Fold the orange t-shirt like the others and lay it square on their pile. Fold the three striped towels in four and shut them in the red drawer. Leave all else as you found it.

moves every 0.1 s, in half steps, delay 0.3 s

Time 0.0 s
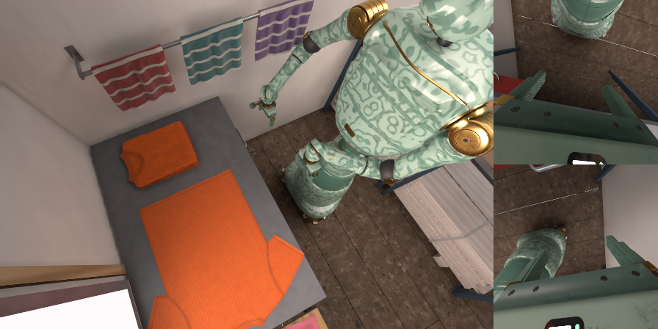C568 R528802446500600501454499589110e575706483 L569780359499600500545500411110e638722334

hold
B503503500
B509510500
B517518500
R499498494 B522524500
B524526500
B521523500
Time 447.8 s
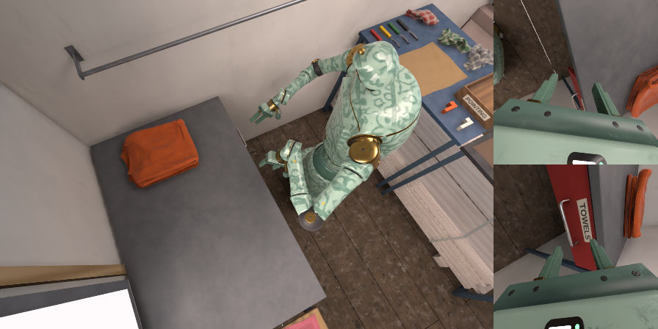C568 R513805443428560465446420473066e605773512 L526786365458591502409458504073e562736292

R541454520503500495500
R524470513
R509488505
hold
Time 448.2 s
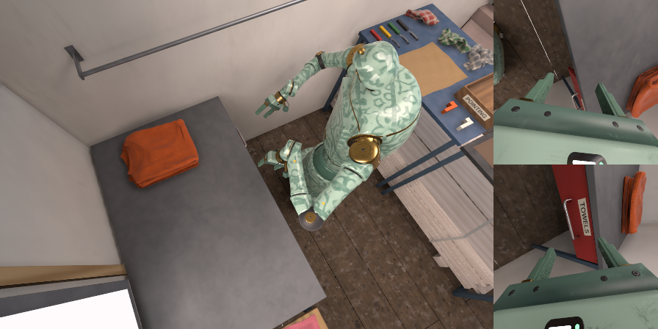C568 R523796448431564466443423472080e608768520 L526786365458591502409458504080e562736292

hold
hold
hold
hold
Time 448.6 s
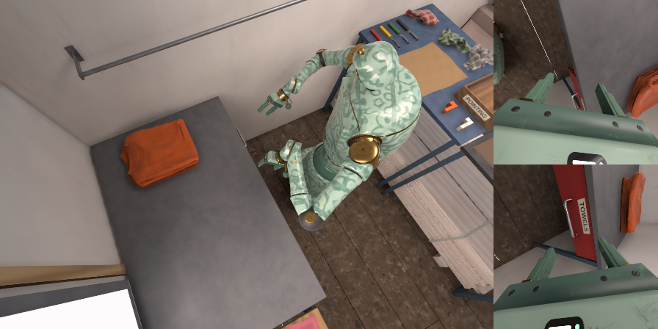C568 R524795449431564466443423471080e609767521 L526786365458591502409458504080e562736292

hold
hold
hold
hold
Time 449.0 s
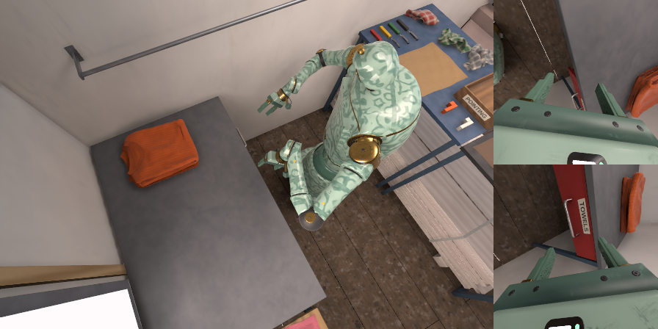C568 R524795449431564466443423471080e609767521 L526786365458591502409458504080e562736292

hold
hold
hold
hold
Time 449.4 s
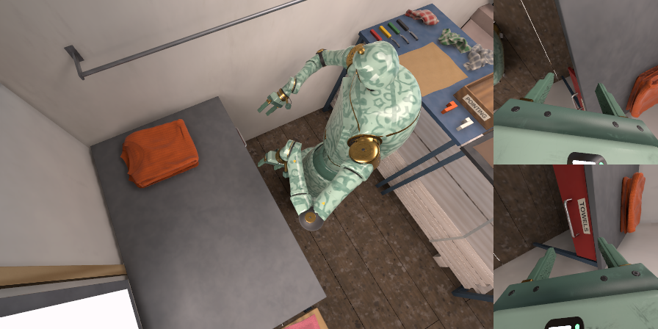C568 R524795449431564466443423471080e609767521 L526786365458591502409458504080e562736292

done
